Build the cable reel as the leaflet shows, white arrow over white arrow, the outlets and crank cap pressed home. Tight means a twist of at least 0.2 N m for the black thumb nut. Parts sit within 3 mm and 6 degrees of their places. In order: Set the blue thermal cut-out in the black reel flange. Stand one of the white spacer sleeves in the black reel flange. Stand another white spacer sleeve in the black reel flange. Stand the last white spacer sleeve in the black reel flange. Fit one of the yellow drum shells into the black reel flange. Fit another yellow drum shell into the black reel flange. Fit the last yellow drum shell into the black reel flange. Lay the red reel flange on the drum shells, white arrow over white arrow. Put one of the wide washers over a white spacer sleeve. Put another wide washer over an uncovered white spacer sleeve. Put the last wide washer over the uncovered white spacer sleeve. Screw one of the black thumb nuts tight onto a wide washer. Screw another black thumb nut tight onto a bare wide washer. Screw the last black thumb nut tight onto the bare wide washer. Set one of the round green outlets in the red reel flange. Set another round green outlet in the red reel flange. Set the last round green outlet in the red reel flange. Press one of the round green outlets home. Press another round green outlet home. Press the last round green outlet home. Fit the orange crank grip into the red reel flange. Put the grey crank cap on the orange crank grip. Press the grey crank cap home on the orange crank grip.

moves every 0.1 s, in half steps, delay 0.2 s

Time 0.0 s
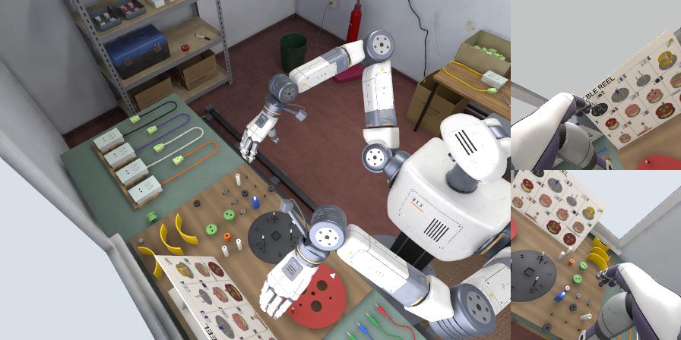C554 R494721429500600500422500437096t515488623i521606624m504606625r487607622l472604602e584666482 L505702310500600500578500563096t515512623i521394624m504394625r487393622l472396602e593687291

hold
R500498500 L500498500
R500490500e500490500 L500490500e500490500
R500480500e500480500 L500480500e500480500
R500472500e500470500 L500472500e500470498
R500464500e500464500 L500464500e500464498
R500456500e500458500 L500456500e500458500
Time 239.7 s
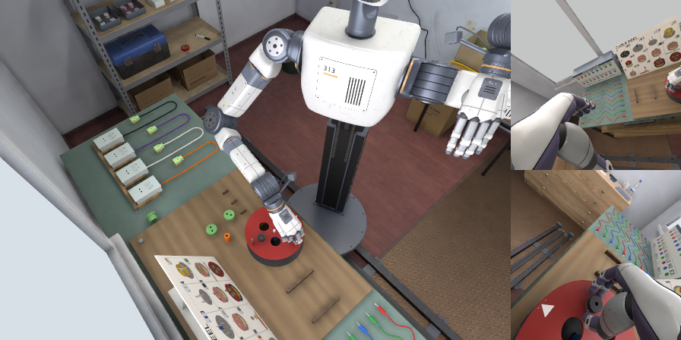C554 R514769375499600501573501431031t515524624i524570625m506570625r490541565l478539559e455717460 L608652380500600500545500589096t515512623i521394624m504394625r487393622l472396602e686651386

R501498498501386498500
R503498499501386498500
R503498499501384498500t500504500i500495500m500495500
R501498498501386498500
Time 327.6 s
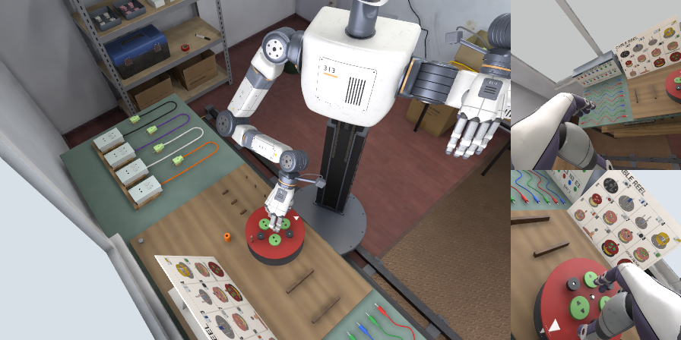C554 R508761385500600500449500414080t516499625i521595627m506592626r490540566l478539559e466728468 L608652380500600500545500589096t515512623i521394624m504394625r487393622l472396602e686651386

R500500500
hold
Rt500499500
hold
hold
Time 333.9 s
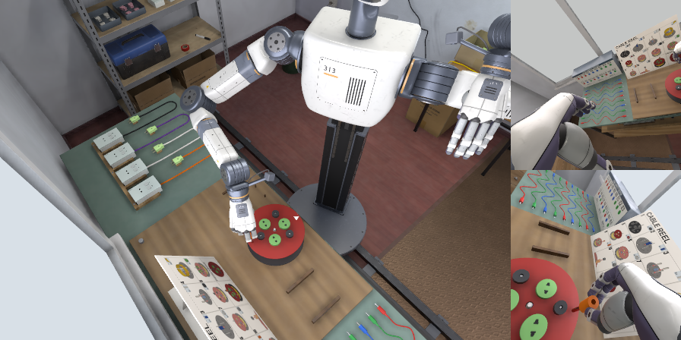C554 R481751369500600501515501401013t515533624i524562625m506559625r490542556l478542551e439700466 L608652380500600500545500589096t515512623i521394624m504394625r487393622l472396602e686651386

hold
R500500500499500497500
R497500501499500494500
R496502502498500492500
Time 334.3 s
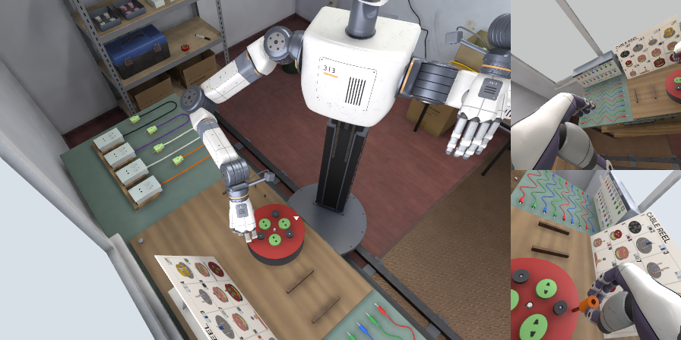C554 R481751369500600500515500401013t515533624i524562625m506559625r490542556l478542551e439700466 L608652380500600500545500589096t515512623i521394624m504394625r487393622l472396602e686651387

R496502502498500492500
R497504501
R500508500
R503510499m500493497r500501500
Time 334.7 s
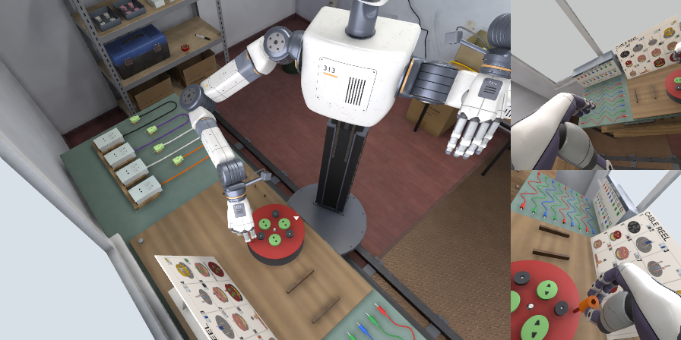C554 R481751369506600499515499401013t515533624i524562625m506559625r490542556l478542551e439700468 L608652380500600500545500589096t515512623i521394624m504394625r487393622l472396602e686651387

R500510500
R500510500
R500510500
R500506500
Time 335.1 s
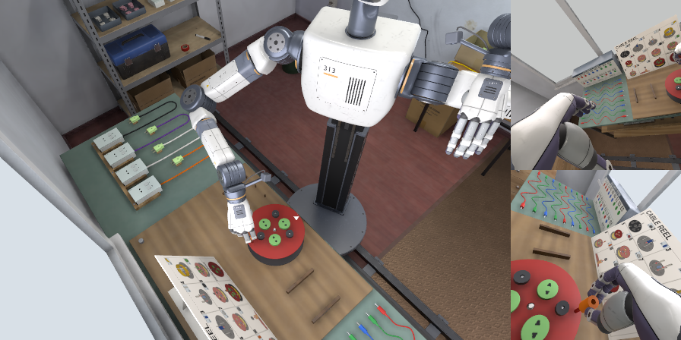C554 R481753369506600499515499401013t515533624i524562625m506559625r490543556l478542551e439700468 L608652380500600500545500589096t515512623i521394624m504394625r487393622l472396602e686651387

hold
hold
R500512500
R500526500
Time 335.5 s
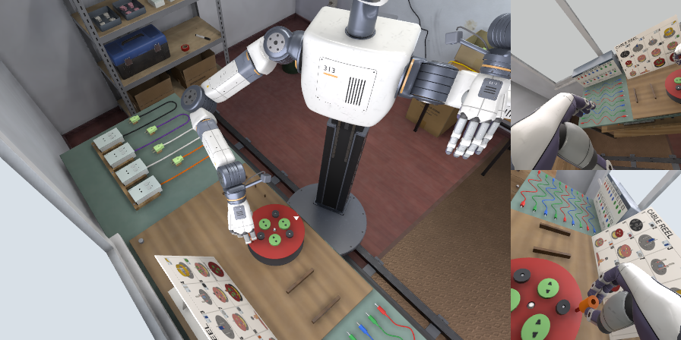C554 R481754369506600499515499401013t515533624i524562625m506559625r490543556l478542551e440701468 L608652380500600500545500589096t515512623i521394624m504394625r487393622l472396602e686651387

R500534500
R500538500
R500532500
R500522500
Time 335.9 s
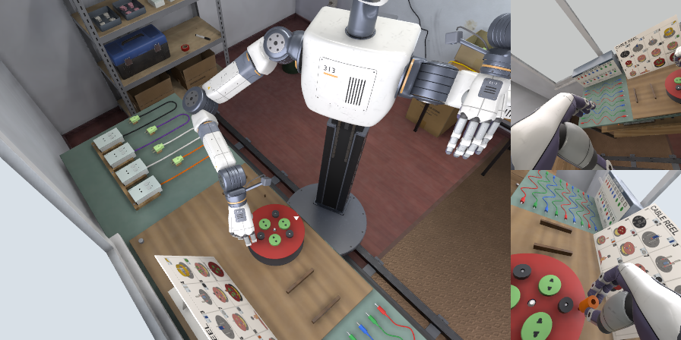C554 R481760369506600499515499401013t515533624i524562625m506559625r490543556l478542551e441702468 L608652380500600500545500589096t515512623i521394624m504394625r487393622l472396602e686651387

R500510500
hold
hold
Rt501512496i499493498m500495498
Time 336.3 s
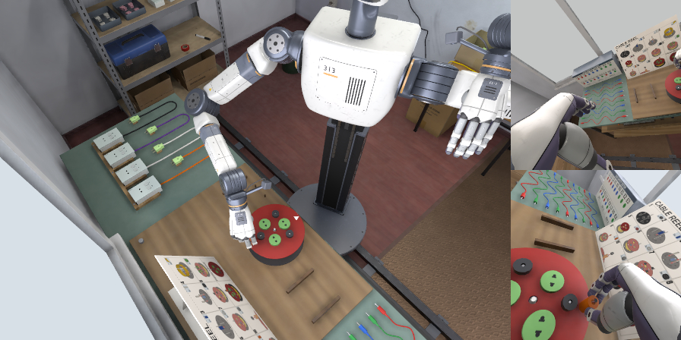C554 R481764369506600499515499401013t515533624i524562625m506559625r490543556l478542551e442704469 L608652380500600500545500589096t515512623i521394624m504394625r487393622l472396602e686651387

Rt500504499i500498499m500498499
Rt500499500i500501500m500501500
Rt500497500i500503500m500503500
Rt500495500i500505500m500505500
R500494500t500493500i500507500m500510500r500498503l501498502
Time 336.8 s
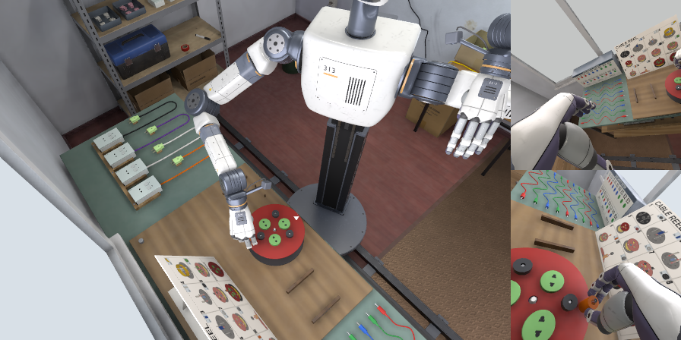C554 R481764369506600499515499401016t515531624i524563625m506560625r490543556l478542551e442704469 L608652380500600500545500589096t515512623i521394624m504394625r487393622l472396602e686651387

R497468501t500495500i500504500m500507500r500499503l500499503
R488442500500504500500r500498506l500498506
R457436504500514500500r500500504l500500504
R426448507500524500500r500500502
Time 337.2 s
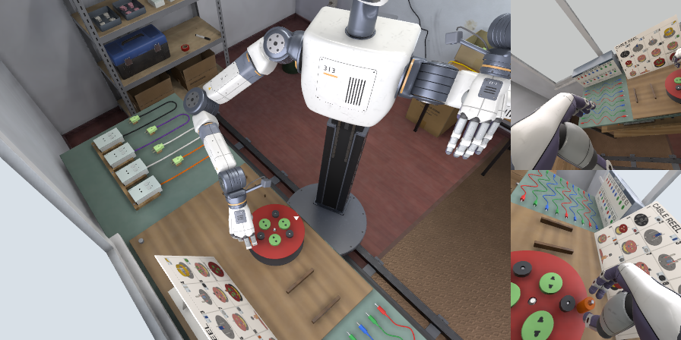C554 R480759369506600499515498401030t515524624i524569625m506569625r490542559l478540553e441703469 L608652380500600500545500589096t515512623i521394624m504394625r487393622l472396602e686651387

R404476512502532501500r500500502l501500502
R395502511501536503500r500500502
R391518511501536503500r500500502e490484527
R391522511502536501500r500500502l500500501
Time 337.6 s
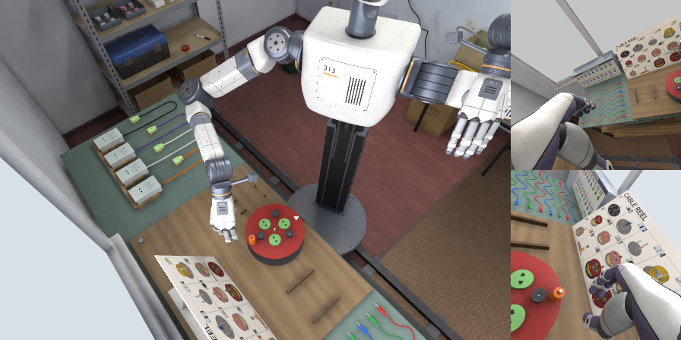C554 R464751371505600499496499400030t515524624i524569625m506569625r490541563l478540558e437698473 L608652380500600500545500589096t515512623i521394624m504394625r487393622l472396602e686651387

R389520510501536503500
R394520510501536503500r500499501
R391520511501536503500r500499501l501499501
R391520511502536501500
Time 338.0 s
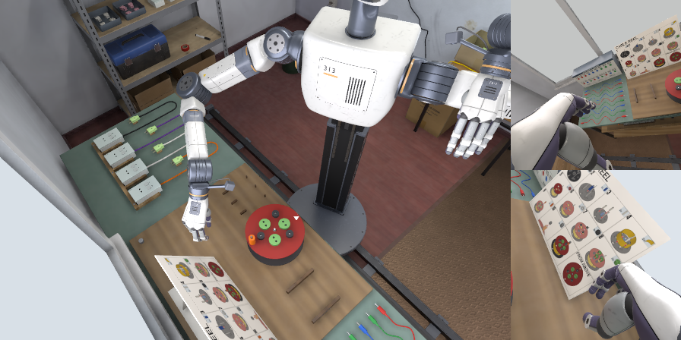C554 R441755373503600498470499404030t515524624i524569625m506569625r490541565l478540559e436695478 L608652380500600500545500589096t515512623i521394624m504394625r487393622l472396602e686651387

R391520511502536501500
R391520511501536503500
R391520511501536503500
R394520510501536503500e503502473
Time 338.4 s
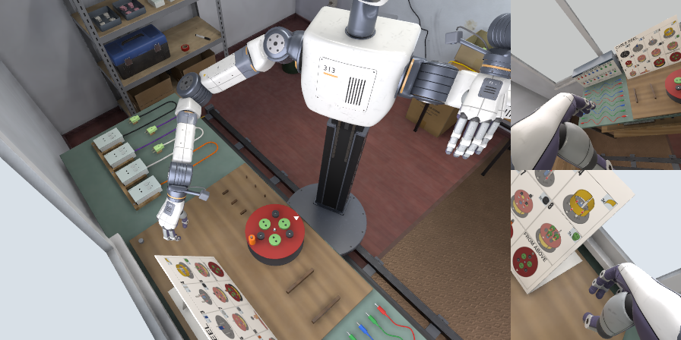C554 R418760375502600499446500416030t515524624i524569625m506569625r490540566l479539560e436696479 L608652380500600500545500589096t515512623i521394624m504394625r487393622l472396602e686651387

R394518510501536503500
R392520509502536501500
R395526509502536501500
R402534509503532502500
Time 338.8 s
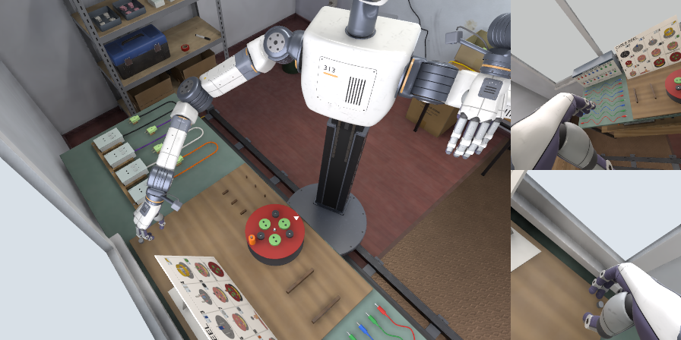C554 R395764378501600499426500433030t515524624i524569625m506569625r490540566l479539560e437696473 L608652380500600500545500589096t515512623i521394624m504394625r487393622l472396602e686651387

R426548507501524503500
R456558502501516503500
R478560500501508503500
R492552497
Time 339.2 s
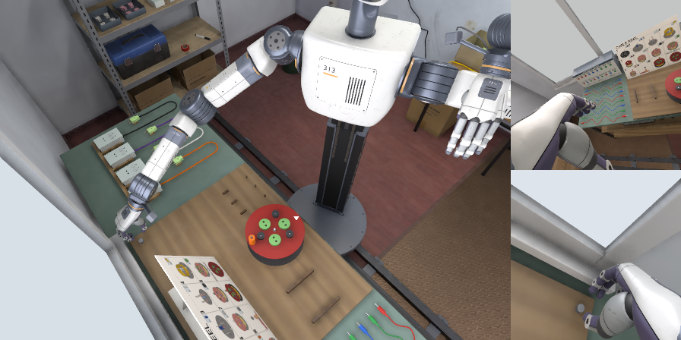C554 R377772380501600500414501449030t515524624i524569625m506569625r490540566l479539560e440699460 L608652380500600500545500589096t515512623i521394624m504394625r487393622l472396602e686651387

R498534499
hold
R498508499m500504501
R498506499501500498500m500504501
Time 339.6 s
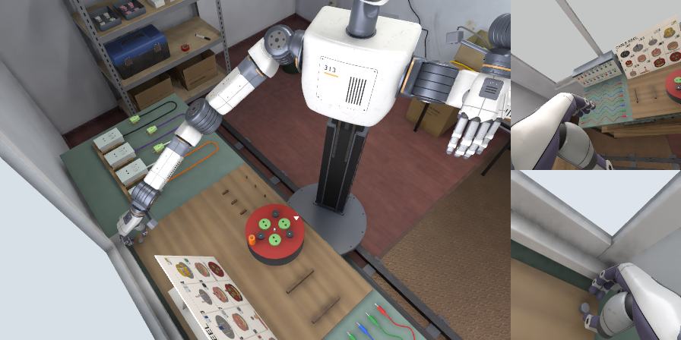C554 R375781380500600500412499452029t515524624i524569625m506566624r490540566l479539560e445701451 L609652380500600500545500589096t515512623i521394624m504394625r487393622l472396602e686651387

R500508500m500505501
R502516501m500506501
R502524504t500505500i500495500m500498501
R501532503m500497501
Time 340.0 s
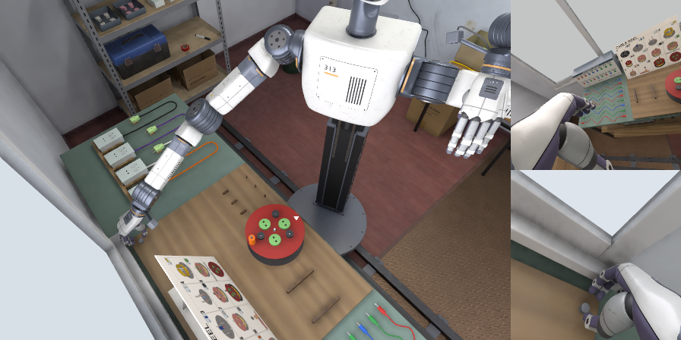C554 R375781380499600499412499452029t515524624i524569625m506566625r490540566l479539560e445701451 L609652380500600500545500589096t515512623i521394624m504394625r487393622l472396602e686651387

R500534500t500505500i500495500m500496500
R504536500t500504500i500495500m500496500
Rt500504500i500495500m500496500
R498502499t500504500i500495500m500496500
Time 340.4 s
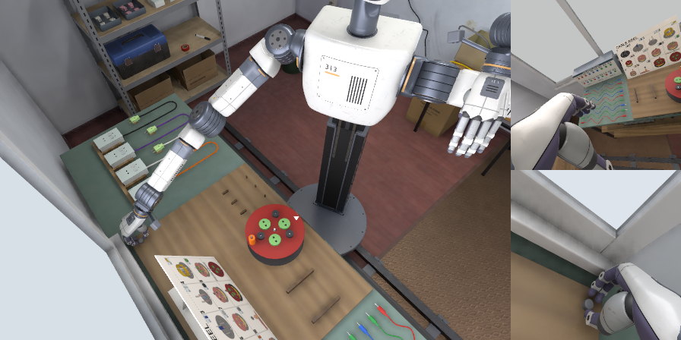C554 R375786381499600499412498452018t515529624i524564625m506562625r490540566l479539560e447702448 L609652381500600500545500589096t515512623i521394624m504394625r487393622l472396602e686651387

Rt501506500i500495500m500496501
Rt500507500i500495500m500495500
Rt500503499i499499499m500499499
Rt500508498i499497499m500498498r500500499l500501499
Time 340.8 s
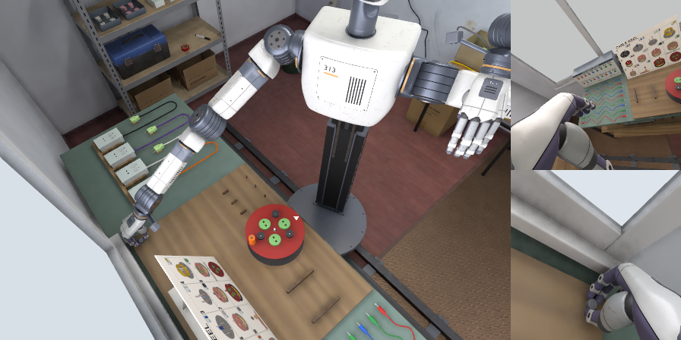C554 R375787380500600500412500452012t515531625i524558626m506557626r490540566l479539560e449702445 L608652380500600500545500589096t515512623i521394624m504394625r487393622l472396602e686651387

Rt501512496i499496498m500497497r500500497l500500497
Ri499496499l501500497
R500496500i499495498m500495498r500500497l501500497
R501470498i499494498r500500497l501501497
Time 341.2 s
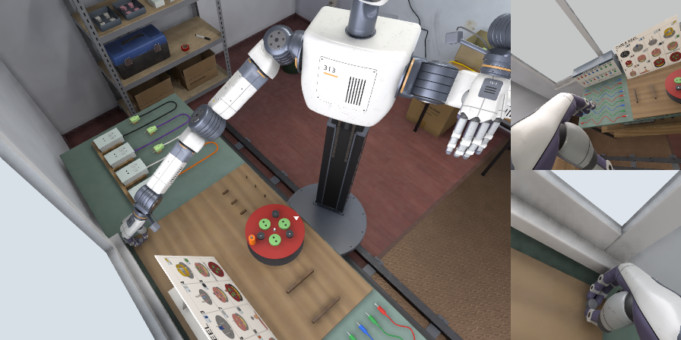C554 R375787380500600500412500452010t515532625i524558626m506557625r490540564l479539558e449702445 L608652380500600500545500589096t515512623i521394624m504394625r487393622l472396602e686651387

R506442499500498500500t500508498r500500497
R524424499500492500500i499495499m500496499r500500497l500500498e453484589
R552424497500484500500t501509498m500495499r500501497l500500498e458478587
R578438493501474498500t501510497i498494498m500495498
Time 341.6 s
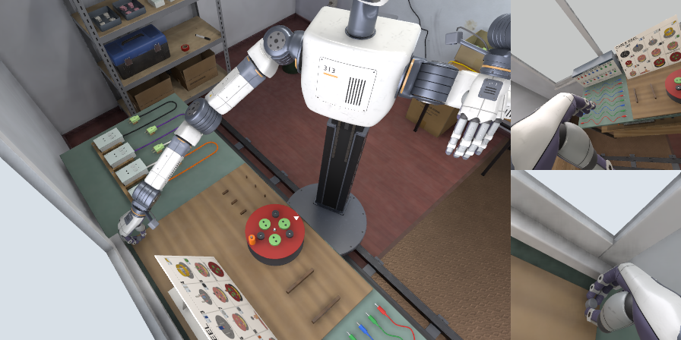C554 R376779380500600500413500451010t515532625i524558625m506557625r490540561l479540554e445702452 L608652380500600500545500589096t515512623i521394624m504394625r487393622l472396602e686651387

R599460490501466498500r500501498l500501498
R610476487501464498500
R613480487499462497500r500501498l500501499
R613482487499462497500l500501499
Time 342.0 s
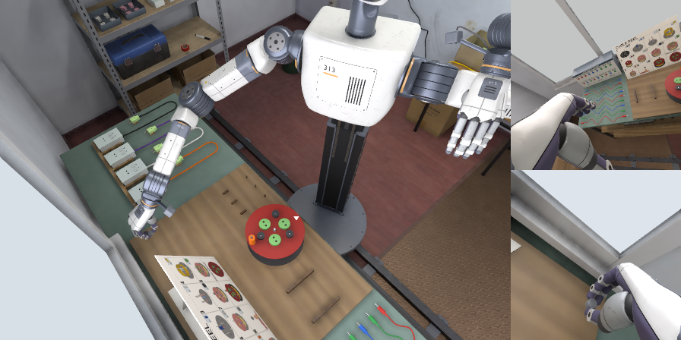C554 R393767378499600501424500435010t515532625i524558626m507556625r490541558l479540552e438698469 L608652380500600500545500589096t515512623i521394624m504394625r487393622l472396602e686651387

R613482487498462499500
R611482486500462500500r499502499e495492516
R613482487501462498500
R610482487501462498500
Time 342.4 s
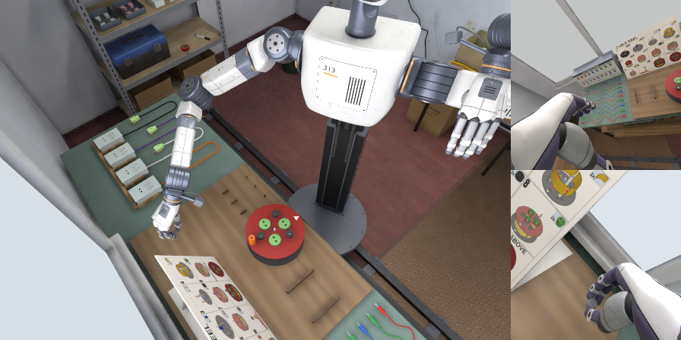C554 R417763376499600500445500417010t515532624i524558626m507556625r490542556l478541551e437698477 L608652380500600500545500589096t515512623i521394624m504394625r487393622l472396602e686651387

R613482487501462498500
R613482487499464497500
R613482487499464497500
R612482488500462500500
